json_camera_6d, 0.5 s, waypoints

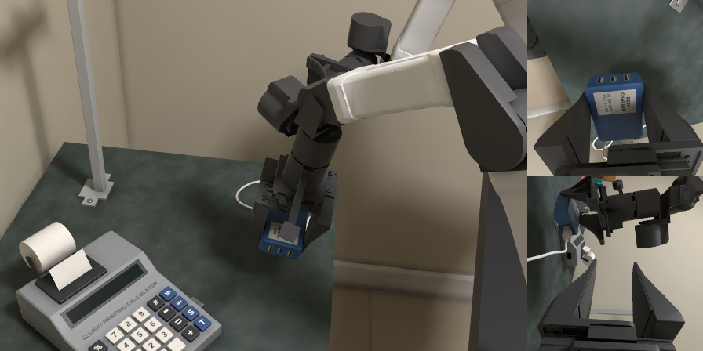R 120 -106 1053, -54 48 -69, 5 -80 -59, 45. L 28 96 958, -21 66 72, -96 -27 -4, 62. Camera 746, 5 -80 -60
{"right": {"position": [0.120, -0.106, 1.053], "rotation": [0.841, 0.354, -0.410, 0.049, -0.804, -0.593], "gripper": 0.045}, "left": {"position": [0.028, 0.096, 0.958], "rotation": [-0.168, 0.701, -0.693, -0.963, -0.268, -0.037], "gripper": 0.062}}

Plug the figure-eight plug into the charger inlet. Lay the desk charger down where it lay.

{"right": {"position": [0.120, -0.106, 1.053], "rotation": [0.841, 0.354, -0.409, 0.050, -0.804, -0.593], "gripper": 0.045}, "left": {"position": [0.009, 0.127, 0.988], "rotation": [0.022, 0.650, -0.760, -0.995, -0.061, -0.081], "gripper": 0.052}}
